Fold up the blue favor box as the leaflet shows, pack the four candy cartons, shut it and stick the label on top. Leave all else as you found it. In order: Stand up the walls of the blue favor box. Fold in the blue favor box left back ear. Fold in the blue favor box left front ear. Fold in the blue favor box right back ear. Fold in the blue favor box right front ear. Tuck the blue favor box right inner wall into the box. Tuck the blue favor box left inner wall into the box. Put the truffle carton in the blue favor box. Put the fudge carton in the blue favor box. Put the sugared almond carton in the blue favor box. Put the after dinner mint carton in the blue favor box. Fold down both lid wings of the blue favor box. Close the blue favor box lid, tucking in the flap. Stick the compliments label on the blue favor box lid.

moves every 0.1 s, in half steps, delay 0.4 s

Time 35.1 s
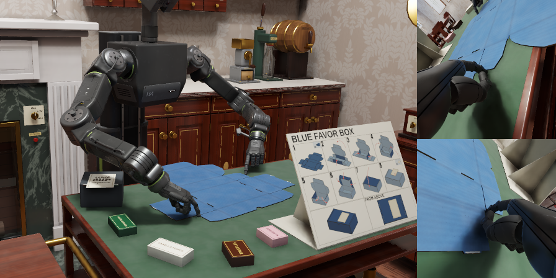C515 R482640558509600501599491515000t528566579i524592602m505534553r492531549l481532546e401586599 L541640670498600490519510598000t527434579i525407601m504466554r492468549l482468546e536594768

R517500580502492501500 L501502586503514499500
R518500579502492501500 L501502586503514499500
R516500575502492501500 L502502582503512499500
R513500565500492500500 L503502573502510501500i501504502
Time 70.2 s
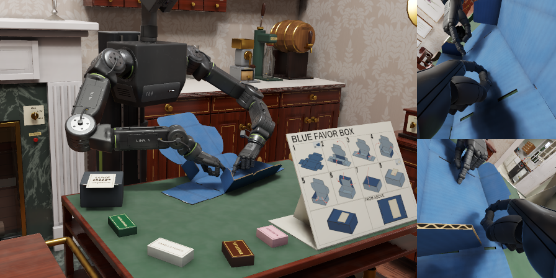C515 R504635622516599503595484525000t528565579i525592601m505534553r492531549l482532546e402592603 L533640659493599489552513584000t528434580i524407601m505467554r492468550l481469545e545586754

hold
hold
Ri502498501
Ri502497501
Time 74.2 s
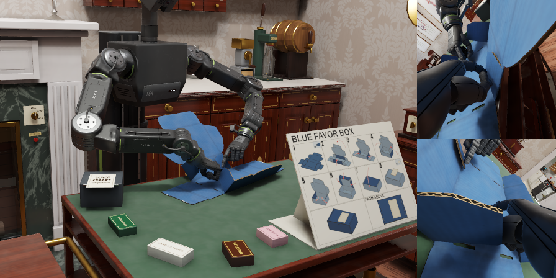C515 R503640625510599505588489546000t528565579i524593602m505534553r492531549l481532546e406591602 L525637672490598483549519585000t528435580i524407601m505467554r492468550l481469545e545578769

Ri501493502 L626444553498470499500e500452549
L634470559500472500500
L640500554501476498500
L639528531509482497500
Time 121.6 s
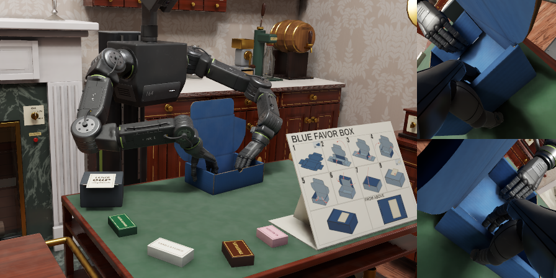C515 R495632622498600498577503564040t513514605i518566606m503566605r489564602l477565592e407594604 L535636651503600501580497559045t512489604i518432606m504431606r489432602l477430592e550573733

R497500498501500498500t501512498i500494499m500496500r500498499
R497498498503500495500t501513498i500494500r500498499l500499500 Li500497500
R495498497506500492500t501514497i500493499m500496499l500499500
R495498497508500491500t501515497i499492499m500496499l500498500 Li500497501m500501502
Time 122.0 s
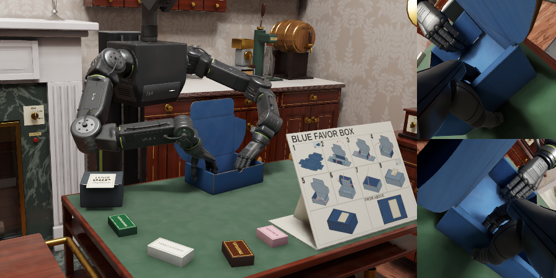C515 R495632622498600498577503564035t513516604i518563605m503564605r489562602l477561592e407594604 L535636651503600501580497559045t512489604i518431605m504432605r489432602l477430592e550573733

R495498497508500491500t501516496i499492498m500495499r500499500l500498500
R497498498508500491500t501516496i500492498l500498500
R497498498507500490500t501517495i500491498m500496499r500499500l500498500 Li500497501
R497496498507500490500t501517495m500496499r500499500l500498500
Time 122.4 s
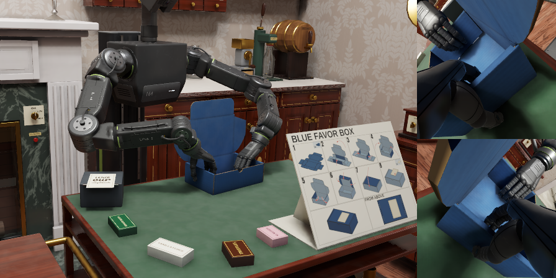C515 R494632621500600500577500564028t513520604i518560605m503561604r489560601l477560592e405593603 L535637651503600501580497559045t512489604i517431604m503432605r489432602l477430592e550573733

R497496498507500490500t501518494i500491498m500496499r500498500l500498500
R497496498508500491500t502519494i500491498m500496500l500498500
R497496498508500491500t502519493i500489497m500495499l500498500 Lm499501501
R495498497508500491500t502521493i499488497m500494499r500498500l500498500
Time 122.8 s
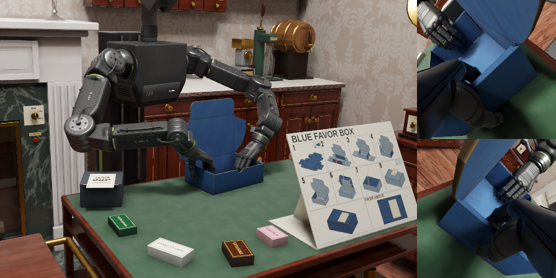C515 R494632621505600504577493564020t513524603i518556604m503557604r489559601l477558592e402593604 L535636651503600501580497559045t512489604i518432605m504432605r489432602l477430592e550573733

R495498497507500490500t502522492i499486496m500492498l500498500 Li500498500
R495498497506500492500t502523492i499485496r500498500 Lm499500501
R495498497505500493500t503524490i500483494m501490497r500497500l501497500
R495498497t503525489i500482493m501489496l501497499
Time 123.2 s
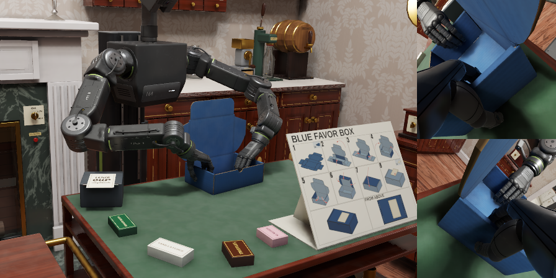C515 R493632621510599508576487563018t513526603i518556605m503557605r489557601l476555592e399593604 L535636651503600501580497559045t512489604i518431606m503432605r489432602l477430592e550573733

Rt503526489i499480493m501488496r501496499
R493500495
hold
R493500493 Li501500500
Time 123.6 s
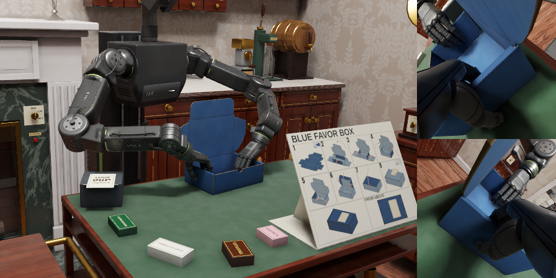C515 R493632620515598512575481563016t513527604i518556605m503556605r489556602l476554592e397594605 L535636651503600501580497559046t512489604i517431605m503432605r489432602l477430592e550573733

hold
Lm500502501
Li500502500
Lm500503501
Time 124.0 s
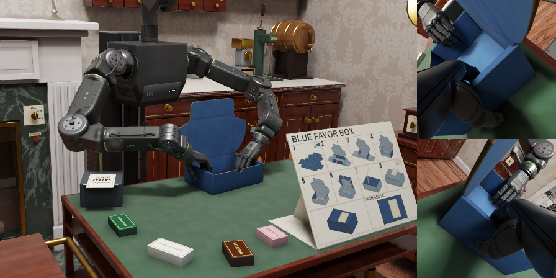C515 R492632620515598512575481563016t513528604i517556606m504556606r490556602l477554592e397594605 L535636651503600501580497559046t512489604i517430605m503431605r489432602l477430592e550573733

R497500498 Li500503500
Lm500504501
R497500498499502502500t502520492i500484494m500490496l500498500 Li500504500
R500502500495502507500t501508498i500494499m500496499r500499500l500499500 Li500504501
R503502502492502512500t500499500i500501500m500501500r500501500l500501500 Li500505501
R505504506489502516500t500499500l500501500 Lm501504501
R509506508486500517500t500499500i500502500m500502500r500502500l500502500 Li499505500
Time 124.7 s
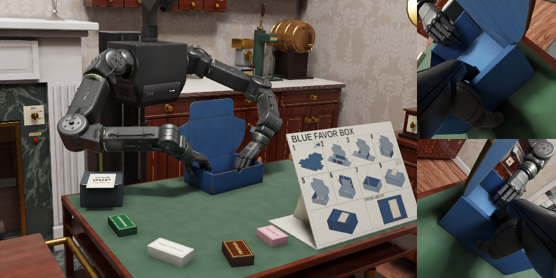C515 R492632620515598512575480563016t513528604i517556606m504556606r490556602l477554592e396593605 L535636651503600501580497560047t512489604i518430605m503431605r489432602l477430592e550573733

R510506510485500519500t500498500i500502500m500502500r500503500l500503500
R512504511485500519500t500494500i500505500m500505500r500505500l500506500
R512504511486500517500t500493500i500504499m500504499l500506500
R512504511486500517500t500494500r500501500
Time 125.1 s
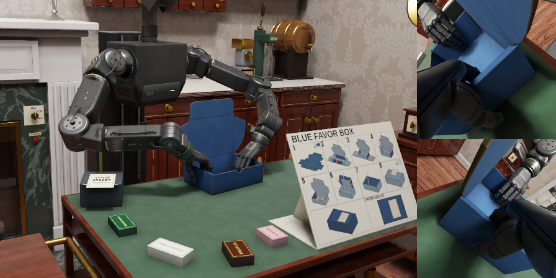C515 R492632620511599509576486563020t513526604i517558606m503558606r490557602l477555592e398593604 L535636651503600501580497560046t512489604i518431606m503432606r489432602l477430592e550573733

R510502507489500512500t500496500 Li499505499
Rt500499500r500498500l500499500
Rt501508499i500497500m500498500r500496500l500497500
Rt501516497i500493499m500496499
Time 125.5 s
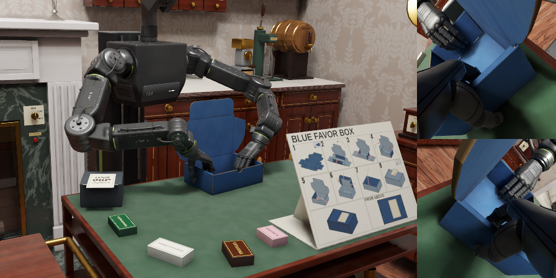C515 R493633621501600501577498564031t512520604i517563606m503563606r490562602l477561592e403593604 L534636651503600501580497560045t512489604i518431606m503432606r489432602l477430592e550573733

Rt502524494i500489498m500494499r500497499
Rt502523493i500490498r500496499
Rt501516496i500493499r500498499l500499500 Li500499501m500500501
Rt500512497r500499500 Li500497501m500498501
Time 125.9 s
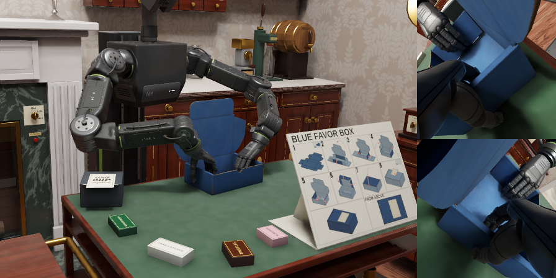C515 R494633621496600497577505564035t513516604i517563605m503564605r490561602l477561592e406593603 L534637651503600501580497560044t512489604i517434605m503432605r489432602l477430592e550573733

R502496504501500498500t501521493i500490498m500496499r500498500l500499500 Li500496501m500497501
R501494503502500497500t502526489i499488496m500495498 Li500495501m500496501
R499492502t502528488i499486496m500493498r500497500l500499500 Li500494501
R499492502503500495500r500497499l500497500 Li500493501m500496501
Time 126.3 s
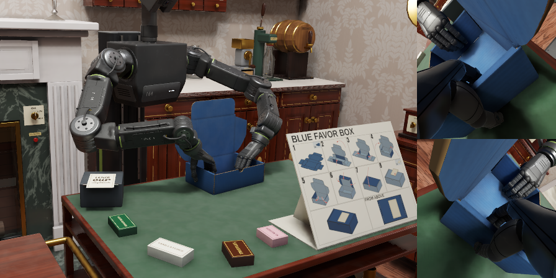C515 R494633621496600497577505564021t513524604i518558604m503559604r490557601l477559592e406593603 L535637651503600501580497560041t512489604i517437605m504436605r489432602l477430592e550573733

R498494499505500493500i500485496r500496499 Lm500495501
R497494498507500490500m501493498 Li501492501
R497494498511500488500 Li501492501m500495502
R495494497512500486500 Li501491501m500495502
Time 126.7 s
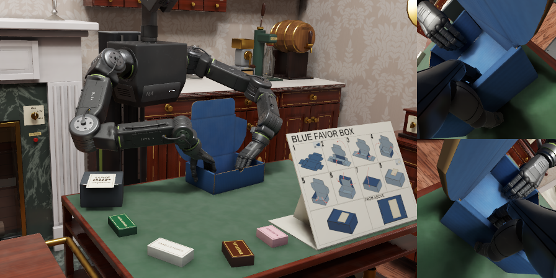C515 R494633621497600497577504564019t513526604i517557605m503557604r490557602l477558592e406593603 L535637651503600502580497560042t512489604i517436605m503434605r489432602l477430592e550573733

R495494497512500486500 Lm500494502
R495496497510500485500t502523490r500496499 Li501490501
R495496497510500485500t502524490i499485495m500493498l500497500 Li501489501m500494502
R495496497512500486500m500493498 Lm500493502
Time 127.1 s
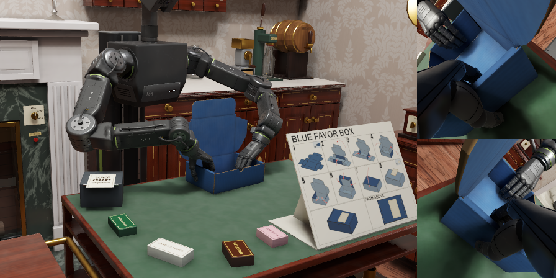C515 R494632621502600501577498564015t513528603i518555605m504556604r490555602l477556592e403593603 L535636651503600502580497560042t512489604i517435605m504434605r489432602l477430592e550573733

R495496497511500488500i500485495m500493498r501496499l500497500 Li500488501
R497496498510500490500t502522490m500495499r500498500l500497500
R497498498i500487495 Li500487500m499493501
R497498498m500494498r500498500 Lm499493501
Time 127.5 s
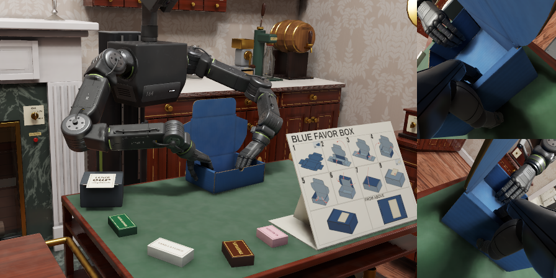C515 R493632620509599507576488563009t513532602i517553604m504553604r489554601l477554592e399593604 L535636651503600502580497560043t512489604i518435605m504433605r489432602l477430592e550573733

R495498497t502523489i499486494m500493497l501497499 Li501487499
Ri499485494r500497499 Li501486499
hold
hold
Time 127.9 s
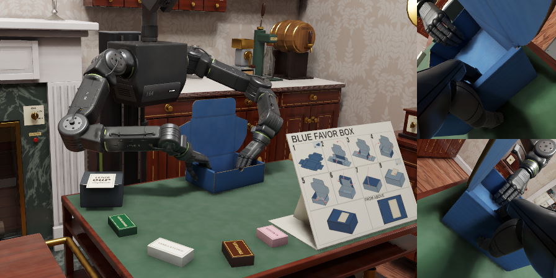C515 R492632620514598512576482563004t513534602i518550604m504551604r489552601l477553592e397593605 L535636651503600502580497560044t512489604i517434606m504432605r489432602l477430592e550573733

Li500494500
Li500496500
Li500498501m500496502
Li500499501
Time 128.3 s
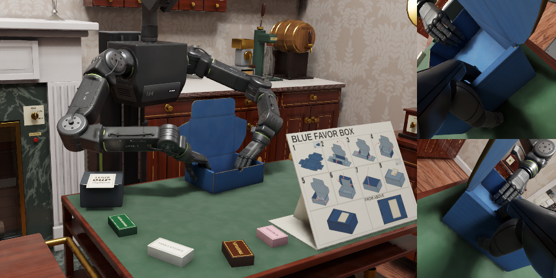C515 R492632619514598512575481563004t513534603i518550605m503551604r489551601l477552592e396593605 L535636651503600501580497560049t512489604i518426605m503431605r489432602l477430592e550573733

Rt502520491i499489496l500498500 Li500500501m500497502
R501502498503502507500t501516494i500491497m500495498 Li500501500
R502506497507500515500t501513495i500492497r501498500 Li499502500
R503512495513500524500t501511496m500496498 Li499503500
R505514496517500529500t500510496i499493497r500499500 Li499503500
R504520498518500530500t500508497m500497499r500498499 Li499504500
R504524498519500528500i500494498e545498492 Li500505500
R502530497515500520500t500507498e535494492 Li500506500
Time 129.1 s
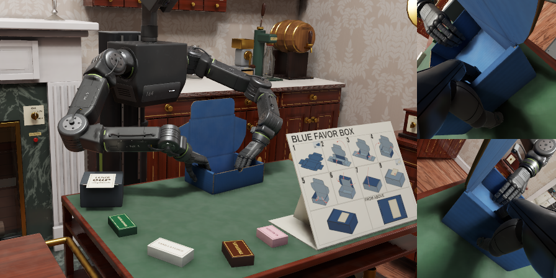C515 R492632619512598513576483562005t513533603i518550605m503551604r489551601l477552592e397593605 L535636651503600501580497560048t512489604i518427606m503432605r489432602l477430592e550573733

R501532498i500495499r500499500e520492492 Li500507500
R498534499 Li500507500
R497534501i499496499 Li499508500
R497534501502500504500t501510497i500497499m500499500 Li500509500m501495501
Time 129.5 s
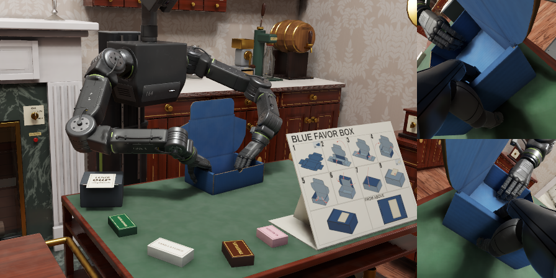C515 R492634619497597522578488561005t513533603i517550604m503551604r490551601l477551592e404594604 L535636651503600501580497560047t512489604i518427605m503432605r489432602l477430592e550573733

Li500510500
Rl501499500
Rt500509497 Li500511499
hold
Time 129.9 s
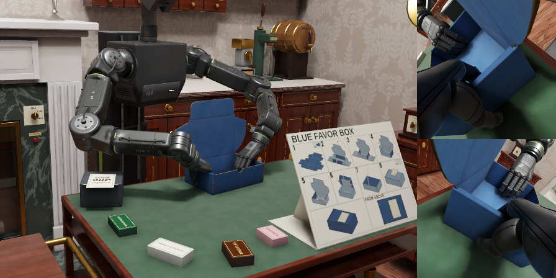C515 R492636619494597525578489561006t513532604i517550605m503550604r490551602l477551592e406592603 L535636651503600501580497560047t512489604i518428605m503432605r489432602l477430592e550573733

Li500511499
Rt500507497i500497499m500499500 Li500508499
R497522501t500503499i500499500m500499500 L502510504i500505500
R497516501t500499500i500501500m500501500r500501500l500501500 L501506503
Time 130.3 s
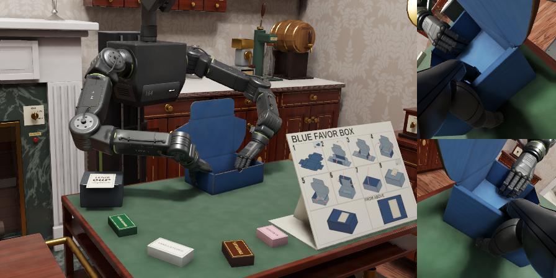C515 R492636619495597523578489562006t514532604i518550605m503550604r490550602l476551592e406592603 L535636651503600501580497560047t512489604i517429605m503432605r489432602l477430592e550573733

R496506502t500499500l500502500 L501500503504500498500i501500501m501497502
R496498502t500498500i500502500m500502500r500503500l500503500 L500494500i501498500m501498502e504486498
R496492502t500498500i500503500m500503500r500503500l500503500 L499490502i501496500
R496490502t500494500i500506500m500506500r500506500l500504500 L499486502i500495500m501499501
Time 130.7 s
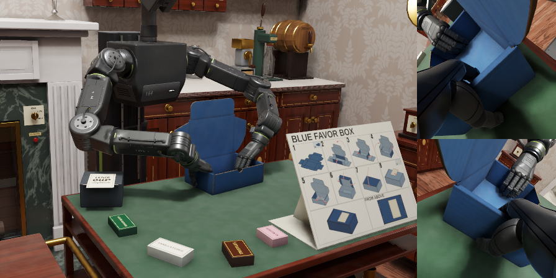C515 R492637619495597523578489562006t514532604i518550605m503550604r490550602l476550592e406592603 L535637651503600501580497560042t512489604i517438604m503431605r489432602l477430592e550573733

R496490502t499488500i500511500m500511500r500509500l500512500 L500466500i500495500m500501500
R496490502t499483501i500516501m500515501r500513501l500517500 L504444498m499503499
R498474499t499480501i500518501m500517501r500516501l500520499 L509420494
R499454494t499480500i500518500m500517501r500514501l500516497e504474483 L515406493
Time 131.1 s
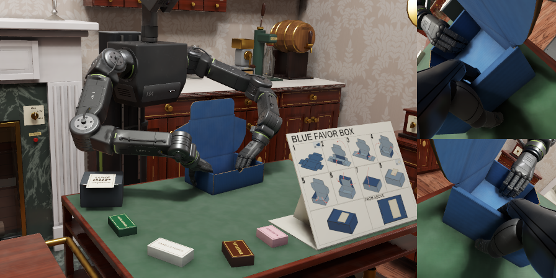C515 R492636619494597524578489562011t514529604i518552605m503552604r490553602l476553592e406592603 L535636651504600502580496560044t512489604i518437605m504429606r489432602l477430592e551572733

R501430491t500481500i500516500m500519500r500518500l501513495e504458473 L530402502
R501416488t500483498i500514498m500516499r500518499l502508496e504444466 L550410513
R497406483499504502500m500510499l501507497e497438466 L579432533
R489400473497508501500e487438469 L605454549
